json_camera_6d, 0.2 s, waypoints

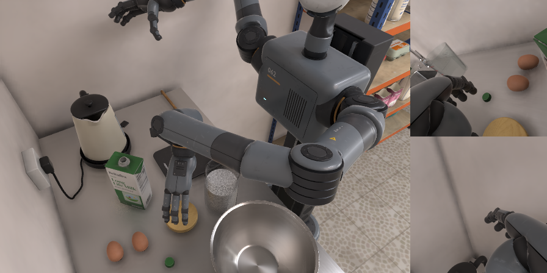R -199 -295 818, -47 88 6, -81 -46 37, 96, tips 16 -37 106, 32 130 106, 6 131 108, -21 131 104. L -78 171 819, 1 69 73, 13 -72 68, 96, tips 17 20 118, 30 -116 116, 6 -119 117, -19 -118 114. Camera 830, -1 -68 -73
{"right": {"position": [-0.199, -0.295, 0.818], "rotation": [-0.359, -0.125, -0.925, -0.806, -0.459, 0.374], "gripper": 0.096, "thumb": [0.016, -0.037, 0.106], "index": [0.032, 0.130, 0.106], "middle": [0.006, 0.131, 0.108], "ring": [-0.021, 0.131, 0.104]}, "left": {"position": [-0.078, 0.171, 0.819], "rotation": [-0.991, -0.088, 0.096, 0.130, -0.722, 0.679], "gripper": 0.096, "thumb": [0.017, 0.020, 0.118], "index": [0.030, -0.116, 0.116], "middle": [0.006, -0.119, 0.117], "ring": [-0.019, -0.118, 0.114]}}

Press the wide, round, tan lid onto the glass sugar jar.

{"right": {"position": [-0.199, -0.295, 0.818], "rotation": [-0.358, -0.126, -0.925, -0.806, -0.459, 0.374], "gripper": 0.096, "thumb": [0.017, -0.037, 0.107], "index": [0.031, 0.129, 0.106], "middle": [0.006, 0.131, 0.107], "ring": [-0.020, 0.131, 0.104]}, "left": {"position": [-0.078, 0.195, 0.845], "rotation": [-0.991, -0.090, 0.095, 0.130, -0.723, 0.679], "gripper": 0.096, "thumb": [0.017, 0.024, 0.117], "index": [0.030, -0.116, 0.117], "middle": [0.006, -0.117, 0.119], "ring": [-0.020, -0.118, 0.115]}}
